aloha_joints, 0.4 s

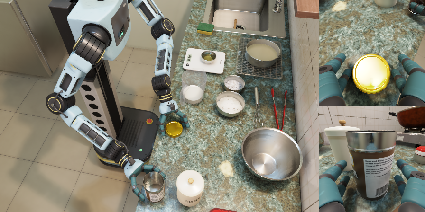R joints -39 23 25 98 -110 -17 -123, 377 -574 50, 86 -50 -12, -50 -87 0, 98, tips 18 -57 131, 19 57 132, -19 57 131, -19 -57 132. L joints 46 -13 -89 68 -160 45 -51, 405 -279 27, 39 -59 -71, -83 -56 0, 104, tips 19 60 131, 19 -60 131, -19 -53 133, -19 51 133. Torso joints 766. Camera 535 -928 1093, -17 57 -80, 97 23 -4
[0.811, -0.226, -1.559, 1.180, -2.784, 0.789, -0.898, 0.93, 0.019, 0.060, 0.131, 0.019, -0.060, 0.131, -0.019, -0.053, 0.133, -0.019, 0.051, 0.133, -0.686, 0.393, 0.428, 1.710, -1.919, -0.291, -2.151, 0.88, 0.018, -0.057, 0.131, 0.019, 0.057, 0.132, -0.019, 0.057, 0.131, -0.019, -0.057, 0.132, 0.766]

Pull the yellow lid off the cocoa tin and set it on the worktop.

[0.825, -0.216, -1.552, 1.221, -2.782, 0.823, -0.894, 0.92, 0.019, 0.060, 0.131, 0.019, -0.060, 0.130, -0.019, -0.061, 0.130, -0.019, 0.063, 0.130, -0.724, 0.370, 0.440, 1.754, -1.918, -0.291, -2.158, 0.87, 0.018, -0.057, 0.131, 0.019, 0.057, 0.132, -0.019, 0.057, 0.131, -0.019, -0.057, 0.132, 0.766]
